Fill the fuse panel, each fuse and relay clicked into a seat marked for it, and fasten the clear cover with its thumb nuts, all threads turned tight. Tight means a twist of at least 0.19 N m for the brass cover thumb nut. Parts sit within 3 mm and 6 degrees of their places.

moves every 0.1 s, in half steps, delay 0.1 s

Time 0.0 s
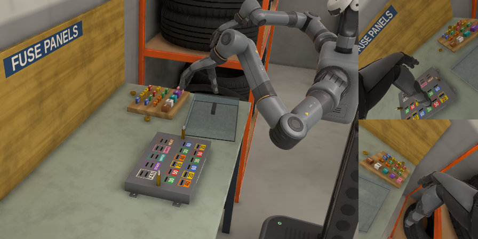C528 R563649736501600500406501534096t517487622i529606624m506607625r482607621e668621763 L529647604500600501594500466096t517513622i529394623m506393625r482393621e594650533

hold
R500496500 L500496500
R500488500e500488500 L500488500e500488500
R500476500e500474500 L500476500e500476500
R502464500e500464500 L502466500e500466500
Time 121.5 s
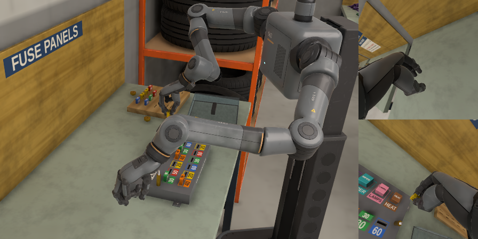C528 R502680615502600500404501528003t517537622i524556624m506556624r487542557e529605695 L480674477500600500594500535031t517476624i526430625m506430624r487460567e593635495

R512494394e469516402
R512494394500498500500
R512496394
R513498396
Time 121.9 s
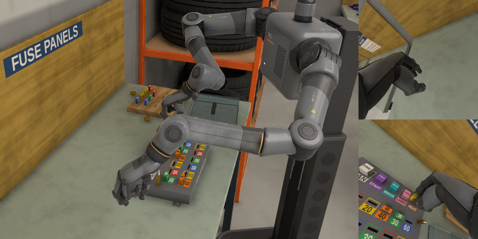C528 R505679589502600501404502528003t517537622i524556624m506556624r487542557e522610673 L480674477500600500594500535031t517476624i526430625m506430624r487460567e593635495

R512504401e502512404
R510532415498498500500e508514417
R508560438
R503570467
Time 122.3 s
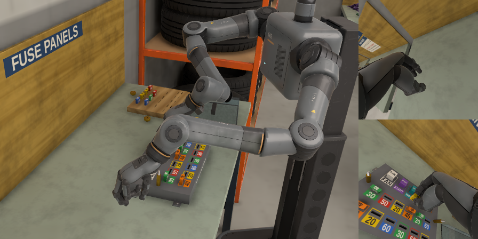C528 R508683568502600501404502527003t517537622i524556624m506556624r487542557e523613652 L480674477500600500594500535031t517476624i526430625m506430624r487460567e592635495

R501566492
R499548504
R499528504
R500514502
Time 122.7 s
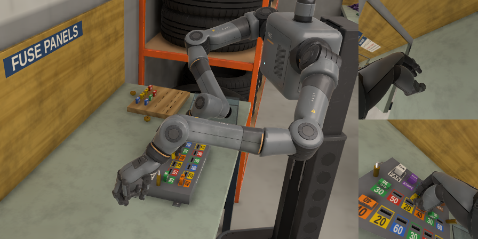C528 R508695566502600500404502527003t517537622i524556624m506556624r487542557e526620646 L480674477500600500594500535031t517476624i526430625m506430624r487460567e592635495

hold
hold
hold
R500498502500500498500
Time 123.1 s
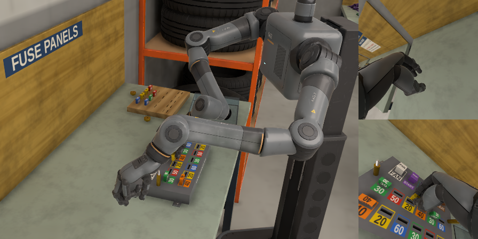C528 R508697566502600500404502527003t517537622i524556624m506556624r487542557e526621647 L480674477500600500594500535031t517476624i526430625m506430624r487460567e592635495

hold
hold
R502506498505496507500
R504512497508492513500
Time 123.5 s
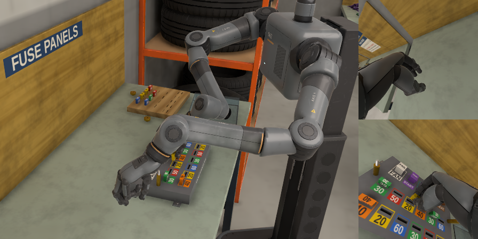C528 R508696566502600500404502526003t517537622i524556624m506556624r487542557e526621647 L480674477500600500594500535031t517476624i526430625m506430624r487460567e592635495

R504518497506492511500
R502522500503496506500e504504487
R500526500e504506489
R500528500
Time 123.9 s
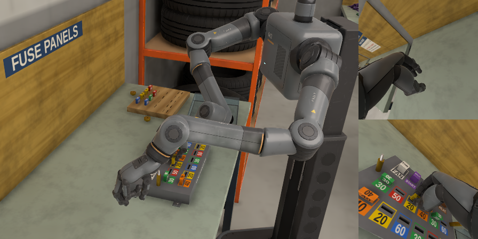C528 R508700565495600504403494522003t517537622i524556624m506556624r487542557e527622644 L480674477500600500594500535031t517476624i526430625m506430624r487460567e592635495

R500530502
R500532502
R500528502
R500526502
